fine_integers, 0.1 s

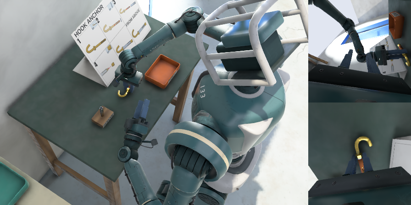R 478 -79 820, -1 0 -100, 99 14 -1, 19. L 335 27 969, 28 -92 29, 56 -9 -82, 40. Base. Camera 7 586 2043, 24 -46 -85, -84 -53 6
47767,-7943,81993,-20608,-23637,77,1890,33528,2671,96861,1910,15521,-19243,4035,0,0,0

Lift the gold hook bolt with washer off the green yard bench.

46996,-7821,84713,-20561,-23930,321,0,33519,2694,96882,1913,15519,-19242,4035,0,2,0
